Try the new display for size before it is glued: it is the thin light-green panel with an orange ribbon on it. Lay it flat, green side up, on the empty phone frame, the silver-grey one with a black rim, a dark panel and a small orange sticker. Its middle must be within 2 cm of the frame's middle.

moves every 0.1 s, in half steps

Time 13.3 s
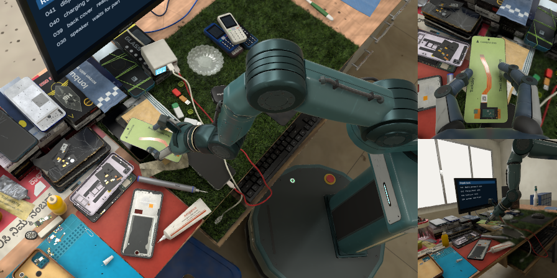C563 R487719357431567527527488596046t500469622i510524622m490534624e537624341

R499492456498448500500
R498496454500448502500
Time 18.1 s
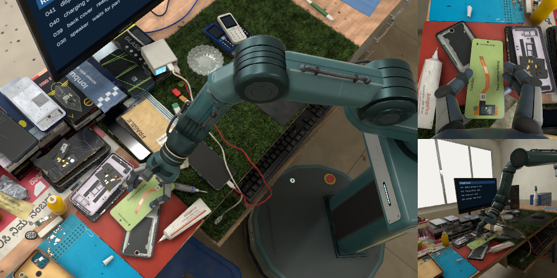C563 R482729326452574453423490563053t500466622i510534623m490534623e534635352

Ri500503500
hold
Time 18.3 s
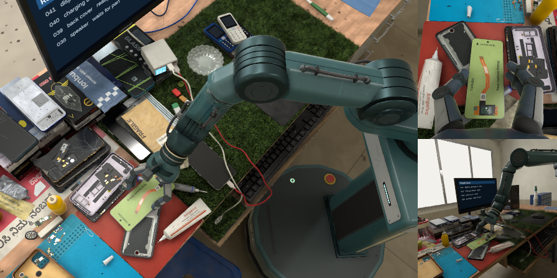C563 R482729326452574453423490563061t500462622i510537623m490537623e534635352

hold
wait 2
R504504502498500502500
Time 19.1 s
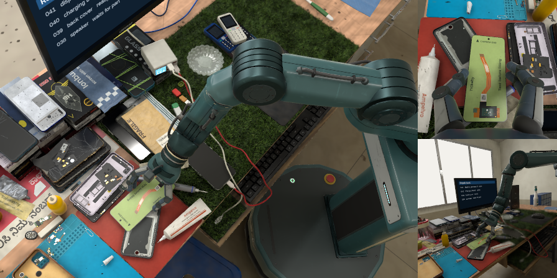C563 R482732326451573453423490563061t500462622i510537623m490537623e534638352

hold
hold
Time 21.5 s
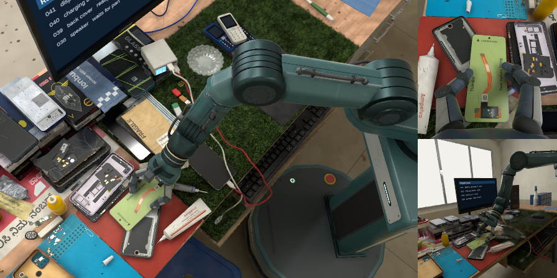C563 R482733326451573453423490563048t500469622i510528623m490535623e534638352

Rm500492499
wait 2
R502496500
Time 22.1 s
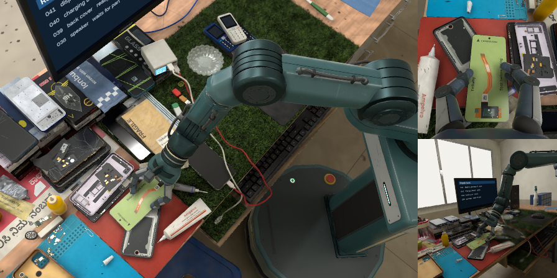C563 R482732326452574453423490563047t500470622i510527622m490536623e534638352

R504490494498488500500
R503490490498480502500
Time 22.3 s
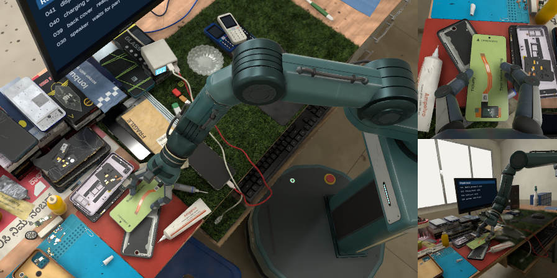C563 R482731325454573450420490560047t500470622i510527622m490536623e534638353

R503490486496474504500
R502492480496470502500
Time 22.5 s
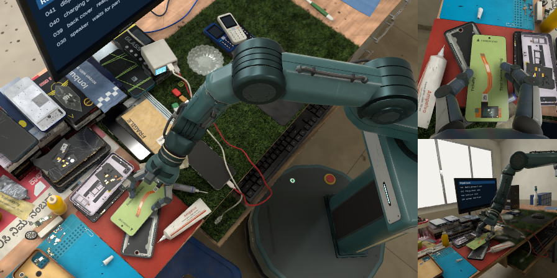C563 R482730323458572445415490552047t500470622i510527622m490536623e534639353

R502494476496468502500
R504496474496466502500
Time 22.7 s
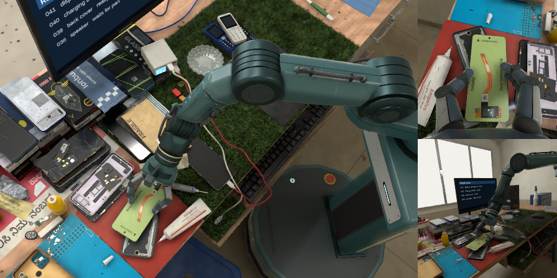C563 R483730320464571439410490541047t500470622i510527622m490536623e534641354

R504498474496464502500
R502498476494466502500
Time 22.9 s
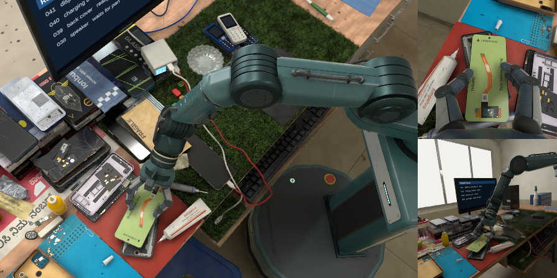C563 R483730317472570434405489529047t500470622i510527622m490536623e534644353

R503500482494468500500
R503500488496472500500
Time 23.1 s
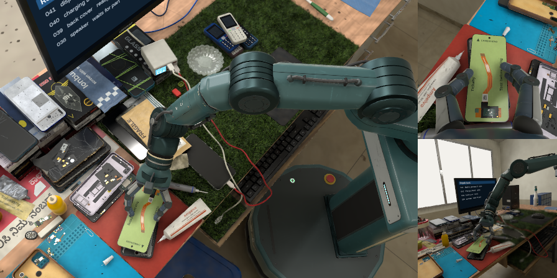C563 R483730315480568430402490518047t500470622i510527622m490536623e534649353

R504500494496476500500
R504500498498484502500
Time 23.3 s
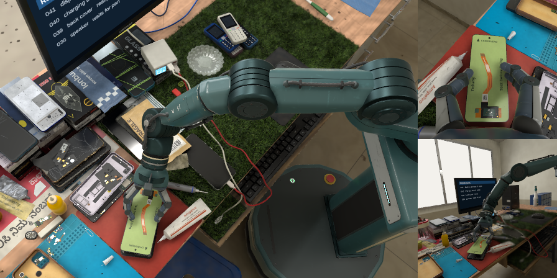C563 R483730314487567427401490508047t500470622i510527622m490536623e534654353

R502500500500492502500
hold
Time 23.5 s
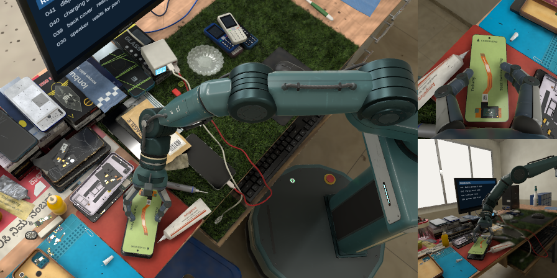C563 R483730314489568427401489505047t500470622i510527622m490536623e534655353

hold
hold
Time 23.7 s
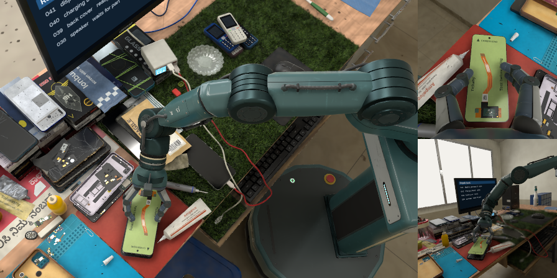C563 R483730314489568427401489505047t500470622i510527622m490536623e535656353

R502500502
R502504500
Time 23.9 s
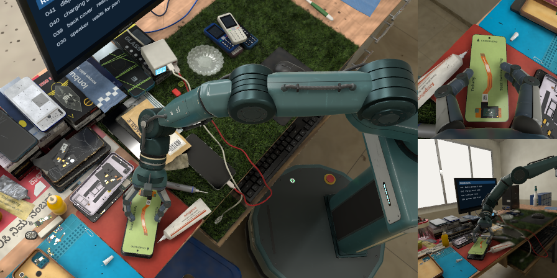C563 R483731314489568427401489505047t500470622i510527622m490536623e535656353

R500508500
R500510500
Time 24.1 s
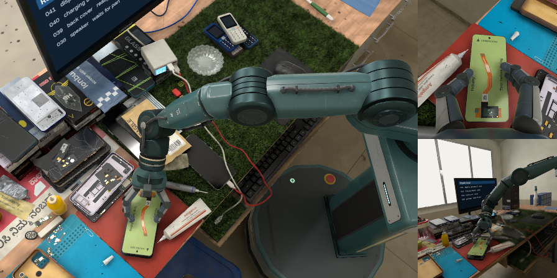C563 R483732314489567427401489505047t500470622i510527622m490536623e535658353

R502510500502502500500
R504508500
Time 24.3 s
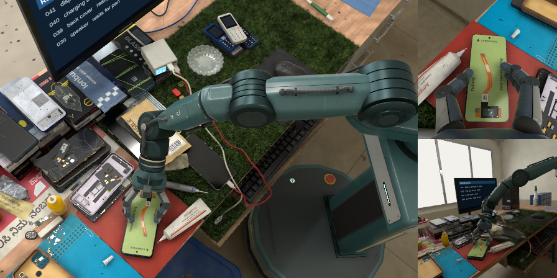C563 R483733313489568428401489506047t500470622i510527622m490536623e535659352

R502504500
R502504502
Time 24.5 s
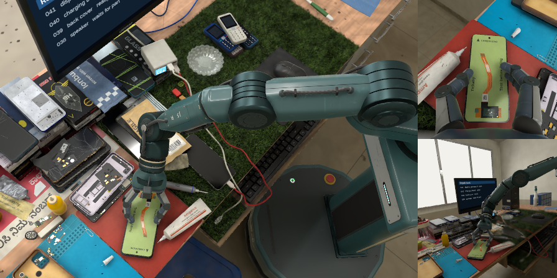C563 R483734313489568428401489505047t500470622i510527622m490536623e535660352

hold
R502502502
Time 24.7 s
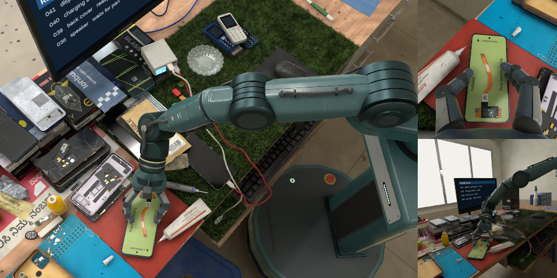C563 R483734313489568428401489505047t500470622i510527622m490536623e536661352

R502502502
R504498502
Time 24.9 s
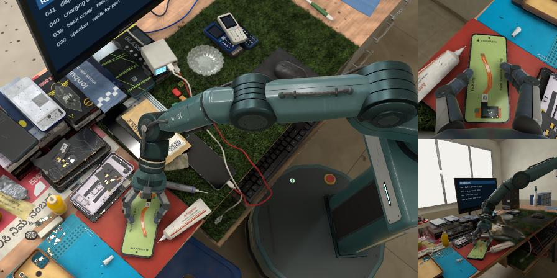C563 R483734313489568428401489505047t500470622i510527622m490535623e536662352

hold
hold
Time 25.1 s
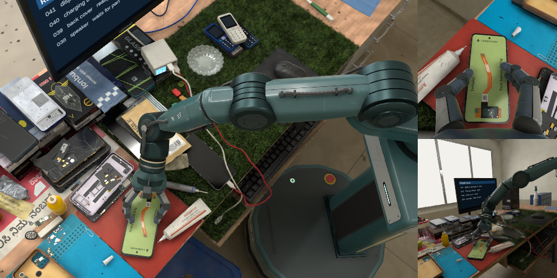C563 R483734314489568428401489506047t500470622i510527622m490535623e536661352

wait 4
R502496500
hold
hold
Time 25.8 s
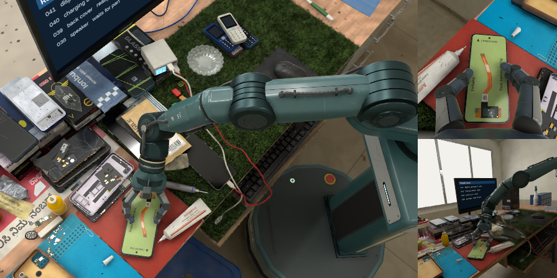C563 R483734313489568428401489506047t500470622i510527622m490535623e536661352

R504496502
hold
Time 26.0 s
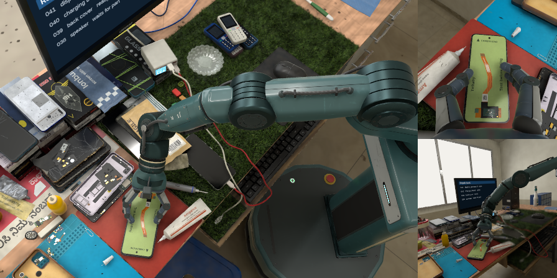C563 R483734314489568428401489506047t500470622i510527622m490535623e536661352

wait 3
Rt500504500i500501500m500493500
R502496500t500497500i500507500m500498500
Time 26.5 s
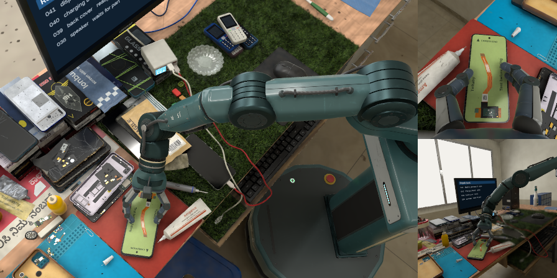C563 R483734314489568428401489506047t500469622i510527622m490535623e536661352

R502494500t500490501i500512501m500504501
R504492502t500488500i500513500m500507500
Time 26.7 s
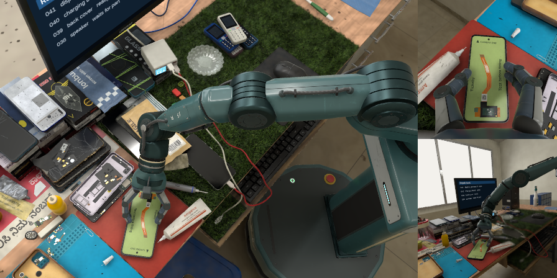C563 R483734313489568428401489506057t500464622i510535623m490536624e536660352

R504492502i500509500
R504488502
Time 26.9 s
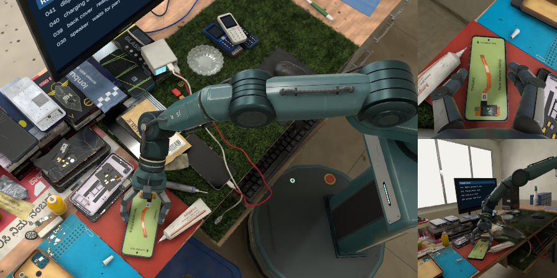C563 R483733313488568428401489506068t500458622i510540623m490541623e535659352

R506474502
R508456501500504500500
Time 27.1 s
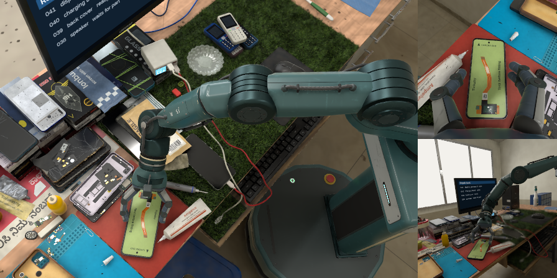C563 R483730313488568428401489506069t500457622i510541623m490541623e534656352

R518438505500512500500
R533428508500516500500
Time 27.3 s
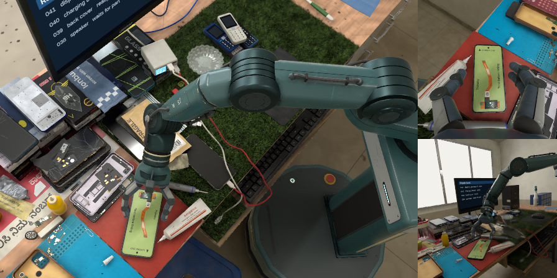C563 R485723314484568429401489512070t500457622i510541623m490542623e534645353

R547426510500518500500
R559430511500520500500e531398514
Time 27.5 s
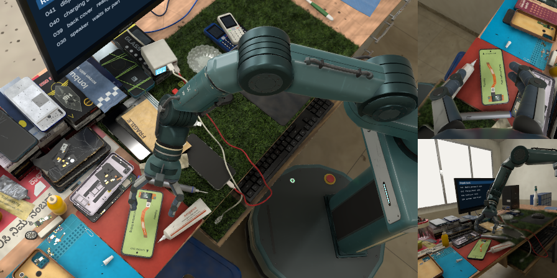C563 R490715315478568430402488519070t500457622i510541623m490542623e535632354

R557448512500516498500e531426514
R547466510498510498500
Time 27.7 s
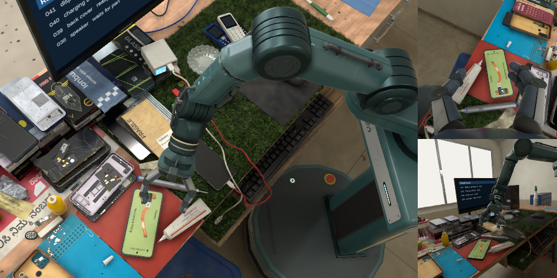C563 R496710316475568432404489524070t500457622i510541623m490542623e539623355

R527482506
R510494503500502500500
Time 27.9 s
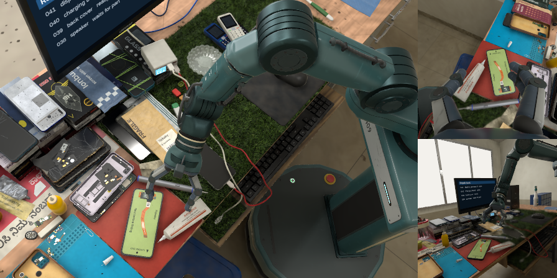C563 R498708317473568432404489526070t500457622i510541623m490542623e541619356

hold
hold
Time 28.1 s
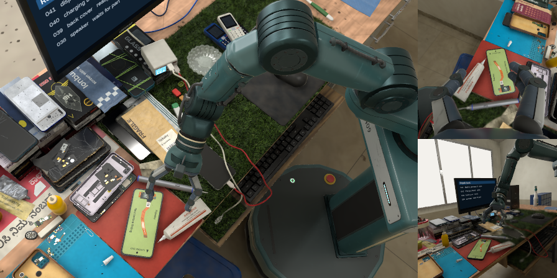C563 R498708317473568432404488526070t500457622i510541623m490542623e541619356

hold
hold
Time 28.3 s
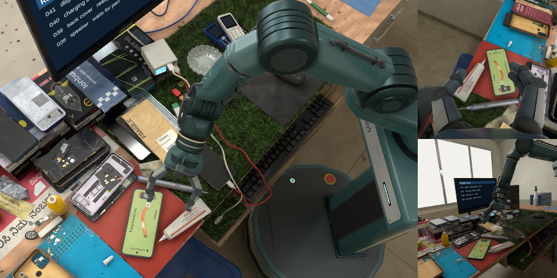C563 R498708317473568432404488526070t500457622i510541623m490542623e541619356

hold
hold
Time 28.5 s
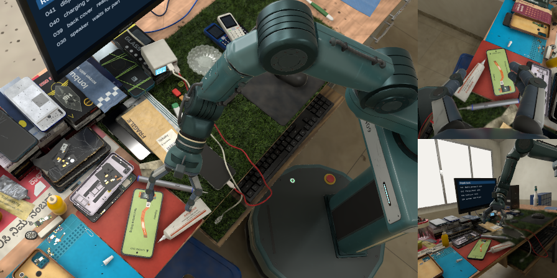C563 R498708317473568432404489526070t500457622i510541623m490542623e541619356

hold
hold
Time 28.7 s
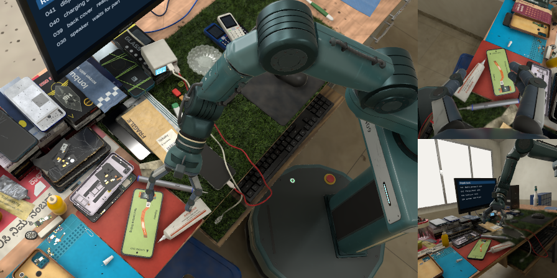C563 R498708317473568432404489526070t500457622i510541623m490542623e541619356

done
